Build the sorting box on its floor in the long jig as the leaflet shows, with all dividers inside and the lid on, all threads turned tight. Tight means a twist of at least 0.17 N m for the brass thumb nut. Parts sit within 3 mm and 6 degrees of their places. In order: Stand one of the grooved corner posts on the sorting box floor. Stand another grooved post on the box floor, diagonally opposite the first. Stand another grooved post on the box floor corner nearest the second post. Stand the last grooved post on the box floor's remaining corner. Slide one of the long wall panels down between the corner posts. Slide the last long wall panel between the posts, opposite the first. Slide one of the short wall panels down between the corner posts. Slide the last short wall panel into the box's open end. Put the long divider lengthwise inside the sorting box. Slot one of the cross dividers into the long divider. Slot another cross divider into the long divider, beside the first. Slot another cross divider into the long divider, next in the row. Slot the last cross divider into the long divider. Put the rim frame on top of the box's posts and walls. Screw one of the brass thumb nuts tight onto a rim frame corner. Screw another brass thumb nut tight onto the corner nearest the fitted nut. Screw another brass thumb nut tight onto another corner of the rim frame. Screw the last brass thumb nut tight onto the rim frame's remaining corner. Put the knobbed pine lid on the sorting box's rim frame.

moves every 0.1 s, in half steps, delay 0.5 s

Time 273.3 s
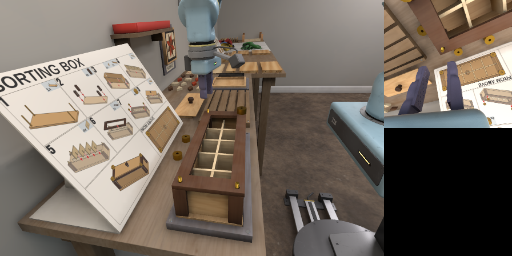C527 R503546381500600500474500403029e562439379

R479536500501428502500
R485564500501450502500
R491584498500474500500
R496592501500492500500
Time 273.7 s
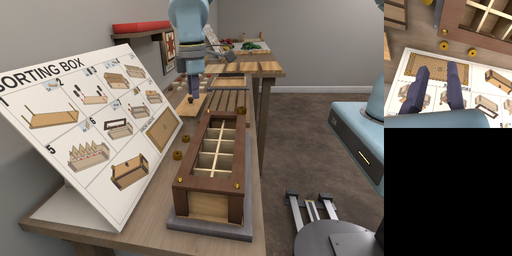C527 R497546381500600500543500410029e559442386

R500574500
R500548500
R500522500
hold
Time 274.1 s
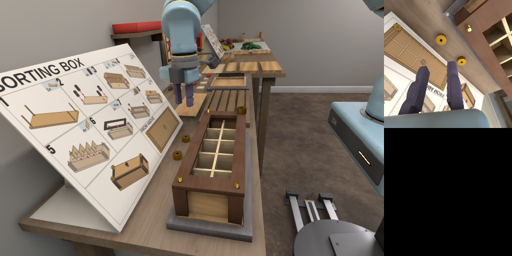C527 R493556381500600500580500440029e551450390

hold
hold
R500514500
R502526499
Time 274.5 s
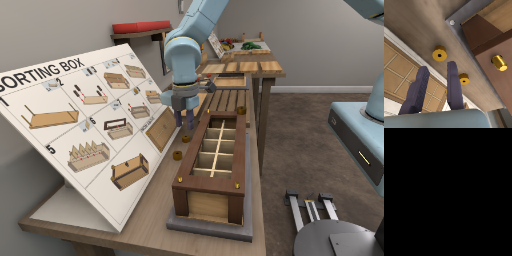C527 R493570381500600500581500441029e546457390

R500530500500498500500
R500528500
R500524500
R498520501
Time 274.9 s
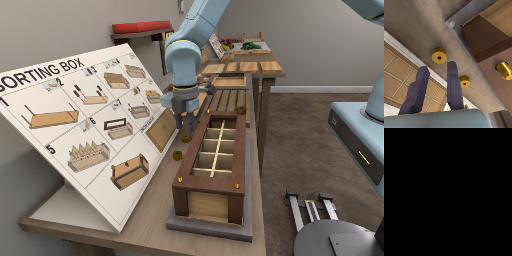C527 R493571381500600500581500441029e545458390

R499512502
hold
hold
hold
